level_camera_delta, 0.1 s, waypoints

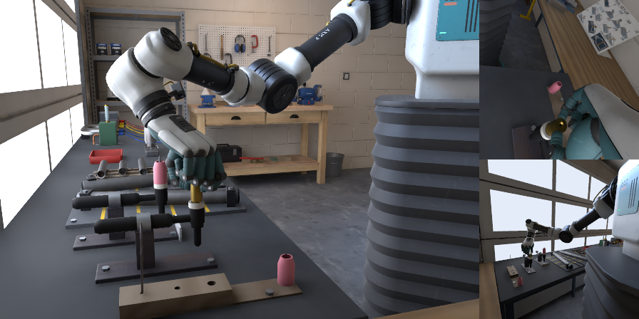R -74 191 632, 1 100 0, 91 0 -42, 7, tips 18 30 106, 19 61 107, 7 44 72, -10 40 64, -21 39 57. Base. Camera 320, 0 20 98, 100 0 0

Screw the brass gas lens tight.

R498500502500583501493t501510496i502489495m500500495r500500495l501500497 B500500500
